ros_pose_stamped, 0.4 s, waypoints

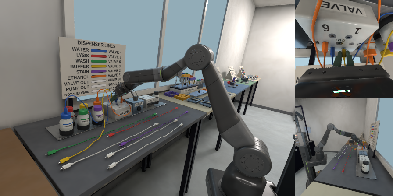R 766 -275 104, 69 -15 -70, 20 98 0, 14. Base. Camera 370 615 410, 19 -94 -28, -97 -22 9
pose: {position: {x: 0.7655, y: -0.2751, z: 0.1040}, orientation: {x: 0.094, y: 0.918, z: -0.041, w: 0.382}}
gripper: {position: 0.0135}
base: {forward: 0.0000, left: 0.0000, turn_left: 0.000}

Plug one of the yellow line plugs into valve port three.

pose: {position: {x: 0.7659, y: -0.2746, z: 0.0864}, orientation: {x: 0.095, y: 0.924, z: -0.040, w: 0.368}}
gripper: {position: 0.0000}
base: {forward: 0.0000, left: -0.0001, turn_left: 0.000}
